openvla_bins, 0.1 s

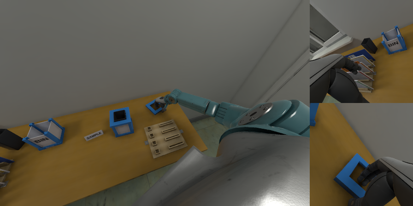R 37 44 829, 0 68 73, -65 -56 52, 42, tips 15 18 124, 21 75 125, 4 75 125. L -530 275 266, 0 68 73, 84 40 -37, 96, tips 15 12 123, 21 -106 124, 4 -106 125. Base. Head -39 47. Camera 655, 0 -68 -73

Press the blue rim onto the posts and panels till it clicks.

128 128 128 128 128 128 94 128 132 128 128 125 128 128 124 128 128 128 128 128 128 128 255 128 128 128 128 128 128 128 128 128 128 128 128 128 128
